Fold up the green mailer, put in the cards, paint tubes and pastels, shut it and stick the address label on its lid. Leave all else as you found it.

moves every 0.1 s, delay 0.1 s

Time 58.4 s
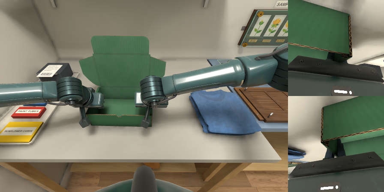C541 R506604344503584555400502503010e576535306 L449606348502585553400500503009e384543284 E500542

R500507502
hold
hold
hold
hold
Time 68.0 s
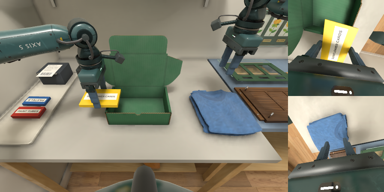C541 R574565351500600500500500600044e608519284 L467583336500600500501500400085e405530299 E500542

L553507512e547500521
L554507512e550500518
L550507511501501500500e546503513
L530505506e529502507
L509501502
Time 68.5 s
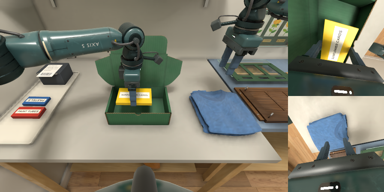C541 R574566351500600500500500600044e608519284 L493587342499600500499500400085e427531307 E500542

L499499501
hold
L500500500500500499500
hold
L499510501
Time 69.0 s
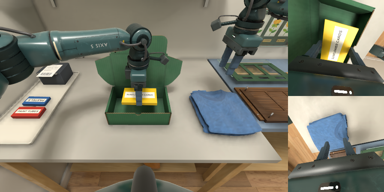C541 R574566351500600500500500600044e608519284 L495587343500600500499500400085e429531307 E500542

L499527502
L500540502
L500544502
L500536501
L500522500
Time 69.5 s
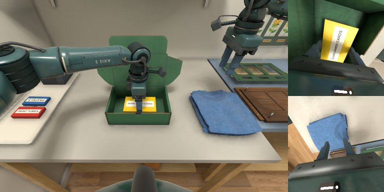C541 R574566351500600500500500600044e608519284 L495605344500600500499500400085e430541308 E500542

L500509500
hold
L500505500500500500513
hold
hold
